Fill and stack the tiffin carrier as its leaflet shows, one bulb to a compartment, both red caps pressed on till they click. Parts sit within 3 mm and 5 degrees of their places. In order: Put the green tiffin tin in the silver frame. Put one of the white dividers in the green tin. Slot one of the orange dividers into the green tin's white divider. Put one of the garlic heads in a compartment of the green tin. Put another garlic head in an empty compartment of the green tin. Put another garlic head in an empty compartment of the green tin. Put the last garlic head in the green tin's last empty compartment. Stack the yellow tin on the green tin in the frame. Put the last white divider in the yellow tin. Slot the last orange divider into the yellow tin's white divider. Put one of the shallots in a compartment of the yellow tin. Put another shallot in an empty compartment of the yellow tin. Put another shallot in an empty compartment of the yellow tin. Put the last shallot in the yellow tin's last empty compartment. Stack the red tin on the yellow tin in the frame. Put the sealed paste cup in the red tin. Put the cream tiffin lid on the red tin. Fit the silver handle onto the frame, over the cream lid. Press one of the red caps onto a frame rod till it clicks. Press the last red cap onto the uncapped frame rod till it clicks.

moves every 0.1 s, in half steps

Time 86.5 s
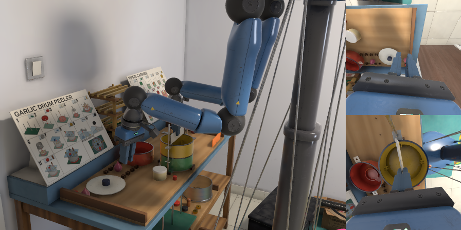C517 R507632604508598519591500458003e581584607 L463622511485598512441500419016e549586511

R499508498498500501500
R500514500497500502500
R501524502495500503500
R502534503494500502500
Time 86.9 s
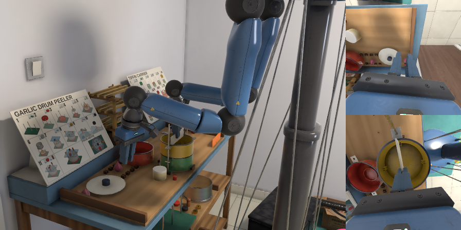C517 R508636604507598516591500458003e582584607 L463622511485598512441501419016e549586511

R501538502
R500538500
R500536500
R500534500
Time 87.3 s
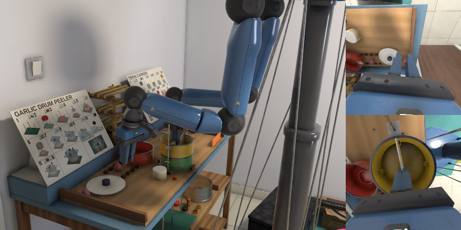C517 R508644605507599515591500458003e583584607 L463622511485598512441500419016e549586511

R500526500
R500518500
hold
hold
R500504500500500500512
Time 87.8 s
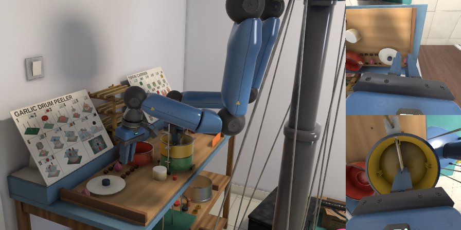C517 R508647604507599515591500458003e582584607 L463622511485598512441500419016e549586511

hold
hold
hold
hold
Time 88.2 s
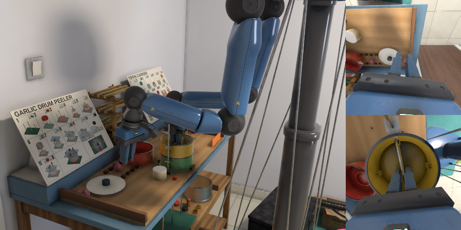C517 R508647604507599515591500458015e582584607 L463622511485598512441500419016e549586511

hold
R500498500
R500480500
R500462500
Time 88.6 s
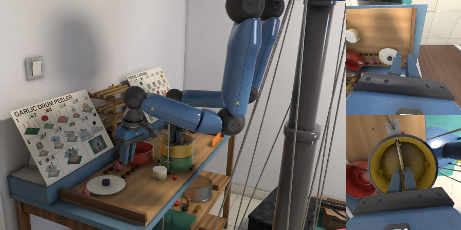C517 R508645604507599515591500458015e583584607 L463622511485598512441500419016e549586511

R500450500
R501446502
R517450510501500504500
R536454521498500508510
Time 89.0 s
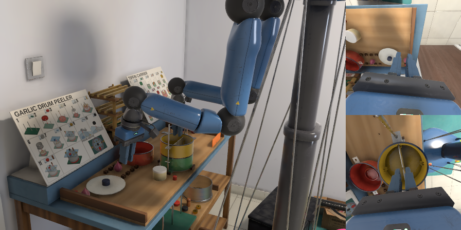C517 R510632606504599515591502458015e585585608 L463623511485598512441501419016e549586511

R563456539497500509500
R583454554498500511500
R591462569495498511500
R592474580493498507500
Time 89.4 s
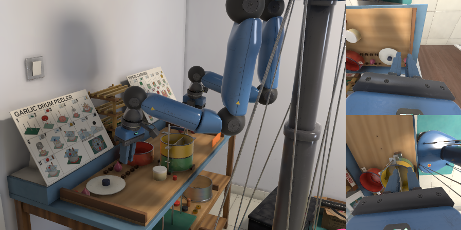C517 R528622619496599511591508458025e605585610 L463622511485598512441501419016e549586511

R585494592489500502500
R575514599489500498500
R566528603488500496500
R561538606485500496500
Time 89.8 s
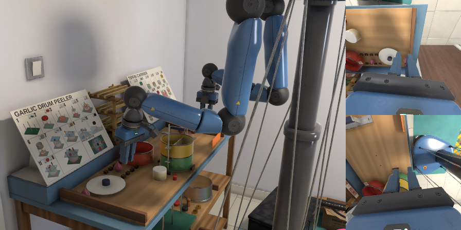C517 R544625641497600501591503458025e614584602 L463622511485598512441501419016e549586511

R558542608483500497500
R557542607484500499500
R557538604487500502500
R556534600488500504500
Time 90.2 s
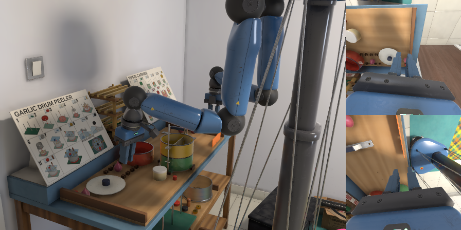C517 R555632661496599489591499458025e603585603 L463622511485598512441501419016e549586511

R549528585491500504500
R543524573495500503500
R531520556499500503500
R521516541
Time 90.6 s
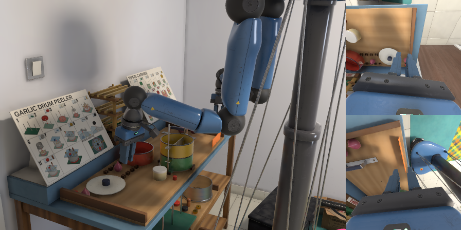C517 R564637677493598484591500458025e598586612 L463622511485598512441500419016e549586511

R514512527
R509508516
R503504508
hold
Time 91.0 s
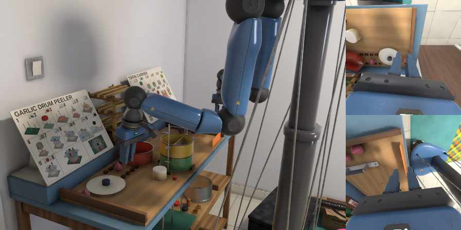C517 R566638681493599484591500458025e597585615 L463622511485598512441500419016e549586511

hold
R500508500 L500508500
R500520500e499518503 L500520500e497518499
R500536500e499536503 L500536500e497536499
R500548500e499544503 L500546500e497544499
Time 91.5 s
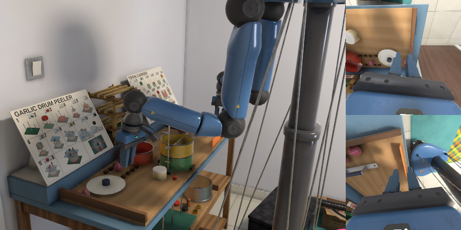C517 R566641681493599484591500458025e597589615 L463626511485598512441500419016e549589511

R500550500e499542503 L500550500e500542500
R500548500e499540503 L500550500e500540500
R500540500e499540503 L500540500e497540499
R500524500e499532503 L500522500e494532499
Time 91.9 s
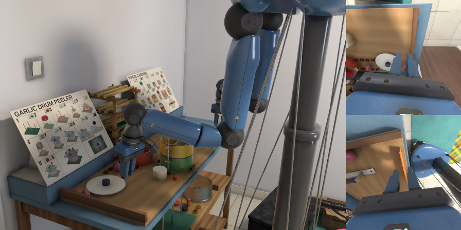C517 R566652681493599484591500458025e597599615 L463637511485598512441500419016e549599512

hold
L500502500
hold
hold
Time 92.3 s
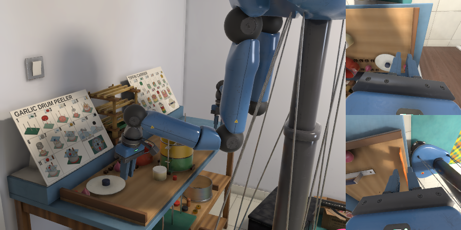C517 R566653681493599484591500458025e597600615 L463637511485598512441500419016e549600511

hold
R501520502498498501500
R501538502
R500546500
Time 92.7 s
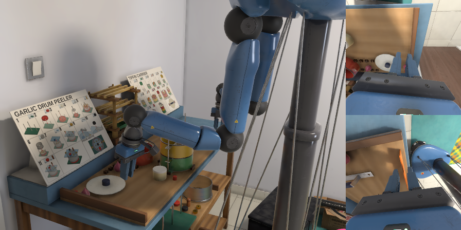C517 R566658681493598483591500459025e597600615 L463637511485598512441501419016e549600511

R500544500
R500536500
R500524500
R500512500
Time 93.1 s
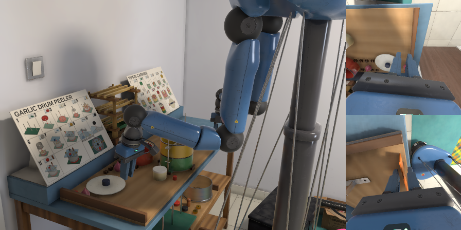C517 R566665681493598484591500459025e596600616 L463637511485598512441500419016e549600511

hold
hold
R502502499500500500476
hold
hold
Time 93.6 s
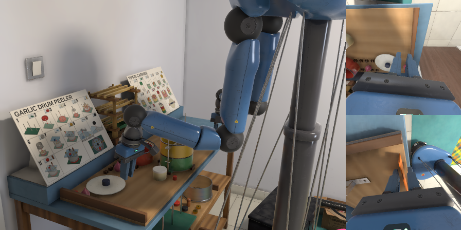C517 R566665681493598484591500459023e597600616 L463637511485598512441500419016e549600511

hold
hold
hold
hold
hold
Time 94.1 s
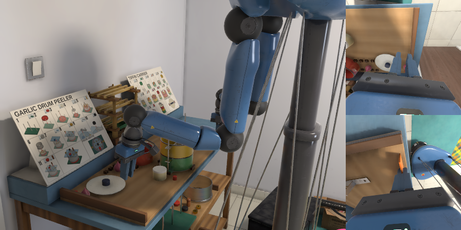C517 R566665681493598484591500459002e597600615 L463637511485598512441500419016e549600511

R500486500 L487504506497508499500
R497468499 L473506514494518499529
R481462494500506500500 L459508518494532499500
R464464486502514499500 L452510521492544498500
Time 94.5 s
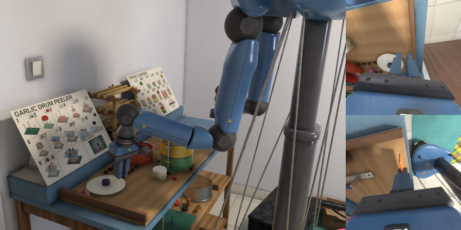C517 R564658680492598484590500455002e597600615 L456638515488599510427498432016e543600511

R440460476503524501500 L447512522489552495500
R421456467504534502500 L444514521490558492500
R412456461504538502500 L439516520492560491500
R407456457502540503500 L439520520492558491500
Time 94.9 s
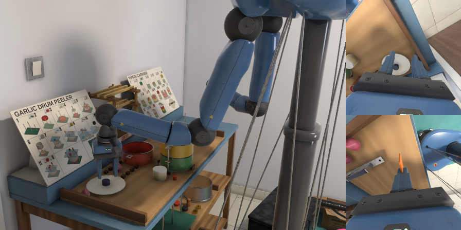C517 R546647672489599491575502434002e597600612 L443642519498600506405500470045e526596513

R405456454501540504500 L440526522494558495500
R407456453501540504500 L440530522496558498500
R410456450499540503500 L444532521496556501500
R409458446499540503500 L449534521497552502500
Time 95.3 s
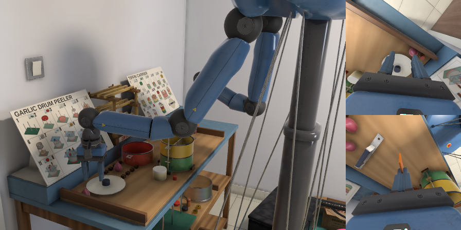C517 R528638663485599495555504416002e595600613 L432647524502600502400502509045e511590515

R411458442501542504500 L456534521497544502500
R415460437498542504500 L463532516498536504500
R421464431498540504500 L472528512498526504500
R427468422497542502500 L481522511499518503500
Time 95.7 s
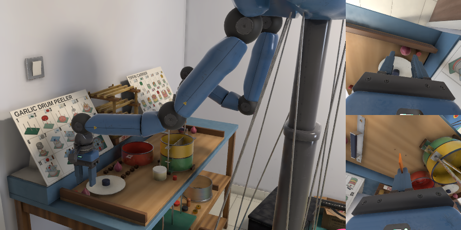C517 R508628647482598501522505403002e588600615 L423654528501600500408501538045e502584518

R442472412496542501500 L486516507501512502500
R457478406496542501500 L491512504500506500500
R480486404496542501500
R504494403496542501500
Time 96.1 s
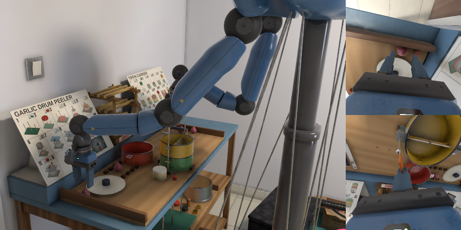C517 R500624626483598505489503401002e583599613 L421656529501600500409501542045e499582519

R529506407496540501500
R544514416496536501500
R547518431496528501500
R545522445497522499500
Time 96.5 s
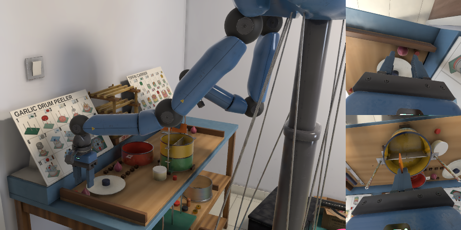C517 R509626608484598507465500406002e591600609 L422656529501600500409501542045e499582519

R534524462497516499500
R525522473498510501500
R516518481500506500500
R508512490
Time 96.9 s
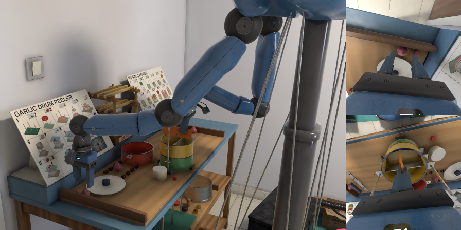C517 R514630603484598507458500409002e598600609 L422656529501600500409501542045e499582519

R505506497
hold
hold
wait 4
R500506500497500495500 L504520502
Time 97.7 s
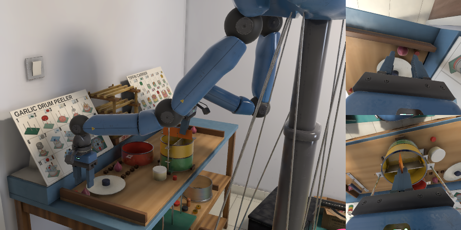C517 R514630603484598507458500409002e598600610 L422656529501600500409501542045e499582519

R498508501494502492500 L508536504499500503500
R498510501 L505544504
R498510501501500497500 L501544502
R498508501 L498534501
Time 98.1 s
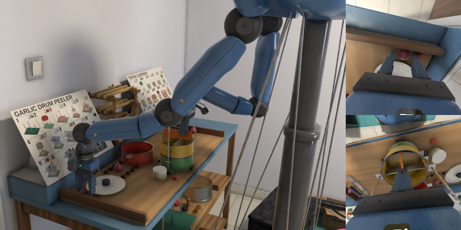C517 R514632603488599505457500409002e596600609 L423665529500600500409500542045e498582519

R496506501 L499522498500500500460
R498508501501500504500 L499512498500500500460
R502514499502500506500 L500506500500500500460
R503526498502500506500
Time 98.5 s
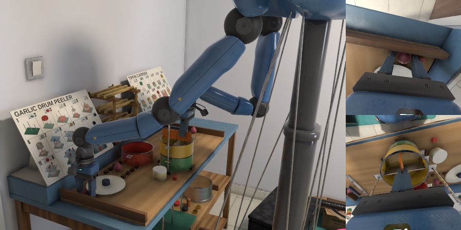C517 R514633603487599506458500409002e598600609 L423667529500600500409500542045e497580519

R503536498
R503538501501500502500 L498502501500500500465
R500536500501500502500
R500538500
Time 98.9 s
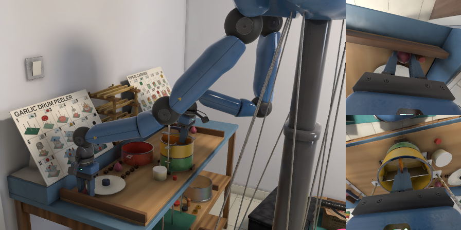C517 R514641603485599507458500409002e601600610 L423667529500600500409500542034e497580520

R500536500
R500528500
R500518500
hold
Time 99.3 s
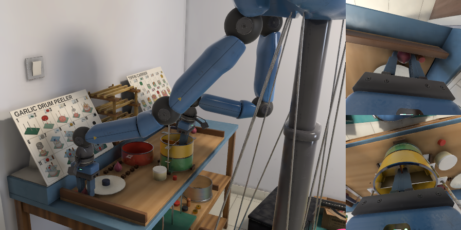C517 R514647603484598507458500409002e602600610 L423667529500600500409500542034e497580520

R502506499
hold
hold
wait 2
L497504499
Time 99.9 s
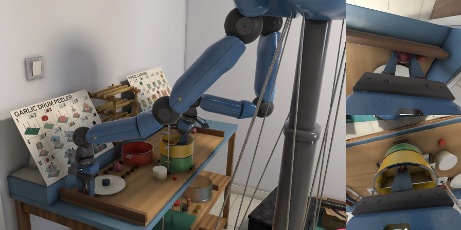C517 R514647603483598507458500409002e602600610 L423667529500600500409500542034e497580520

hold
hold
hold
R502504499499500498512
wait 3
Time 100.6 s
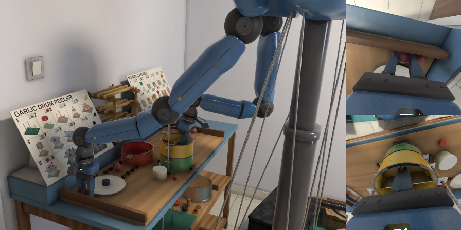C517 R514647603483598507458500409008e602600610 L423667529500600500409500542034e496580520

hold
R500504500
R500492500 L500494500
R500472500 L500478500
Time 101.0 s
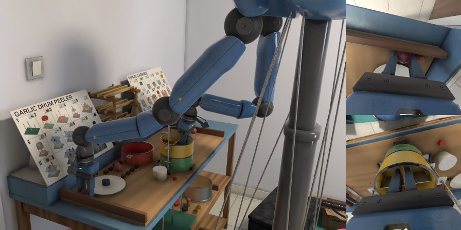C517 R514647603484598507458500409014e602600610 L423667529500600500409500542034e497581519

R500454500 L507470510501500502500
R500444500 L518470522502496503500
R494444509502496499500 L533466541502492503500
R484450523502490499500 L549456561505488504500
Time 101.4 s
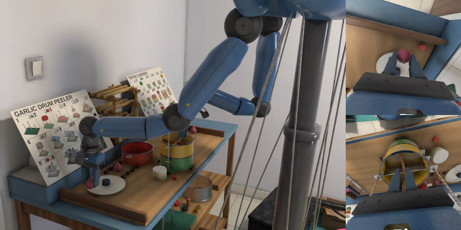C517 R513633604484598507460500408014e599600610 L428657536497600501407497538034e505587520

R473452545503482498538 L561448575505484504500
R460450569505472497500 L568446582505482504500
R456452588506466498500 L572448587506482505500
R461460602508464497500 L573450588506480505500
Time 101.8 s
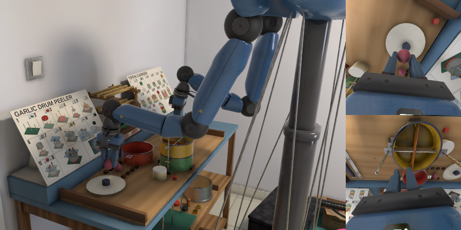C517 R506623618484598507477503403020e588600610 L441646551492600504404491526034e521594523

R471476610508462497500 L574452590507480503500
R486496617508462497500 L575454592506480501500
R500514619508462497500 L577458590504478499500
R511528619507464495500 L580462591504476499500
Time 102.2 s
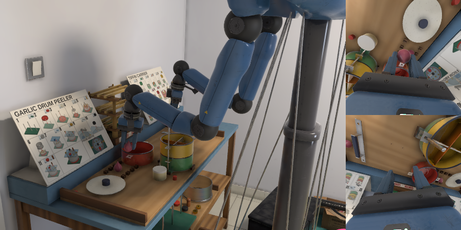C517 R502622646485599507510508401052e580598616 L460634573489599506401488508034e530596526

R520536617507466495500 L581466593504476499500
R525544614507466495500 L581472593505476497500
R526546611505464494500 L582478591503474493500
R526544611504464492500 L585484592500474493500
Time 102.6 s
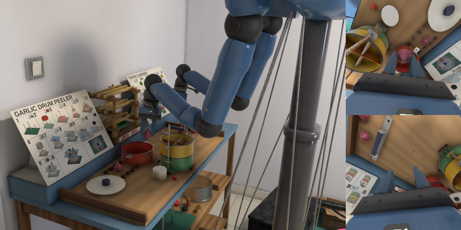C517 R508630672487599506537510408052e578597623 L478628593490599506401491488034e534596532

R524546609502462492500 L586492589499474491500
R523552608500460490500 L584502583498474489500
R520558603499462488500 L577510573496478488500
R515562596499466488500 L568520560495482489500
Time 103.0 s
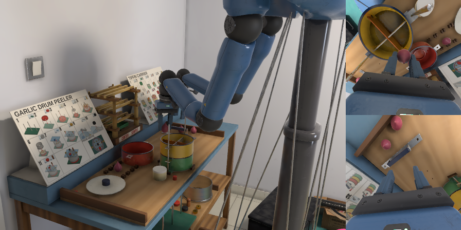C517 R512640692493600502560506420052e573593635 L494628609495600503404496473034e536594541

R515562585499472491500 L554524543496486491500
R512558570500478493500 L538524530498492494500
R507548553501482494500 L525520519499496496500
R506538537501486497500 L515516511
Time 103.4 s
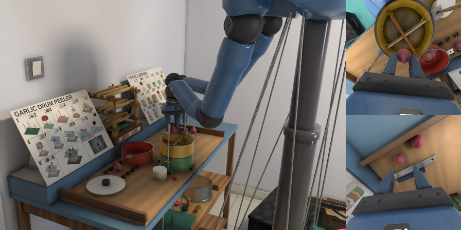C517 R515653709499600500575500434052e567586648 L503633616500600500406500466034e537592546

R505528525501492497500 L507510507500500500500
R501518516502496499500
R500510510 L500502500
hold
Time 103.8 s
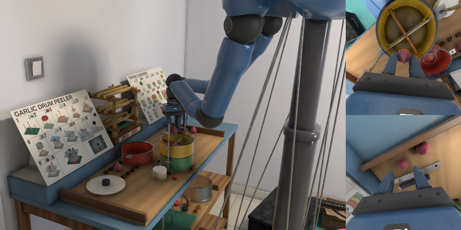C517 R515656713500600500577500436052e565583652 L504634617500600500406500466034e537592546

R500504500500500500500
hold
hold
R500502500
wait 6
R500520500 L502502499
R497538499 L504508499
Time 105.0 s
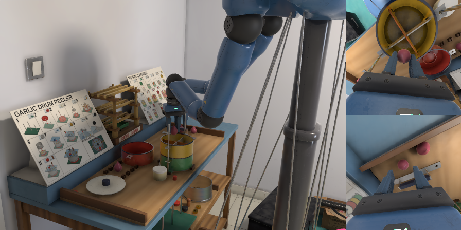C517 R516658713500600500577500436052e564582652 L504634617500600500406500466034e537592546

R497544499 L504526499
R498542501 L502546499
R500534500 L499556498
R500522500500500500460 L499556498
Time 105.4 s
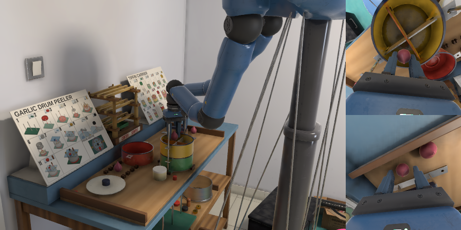C517 R515666712500600500577500436052e562580655 L504642617500600499406500466034e538593545

R498512501500500500460 L502542499
R500506500500500500460 L502528499
L500514500
R500502500500500500460
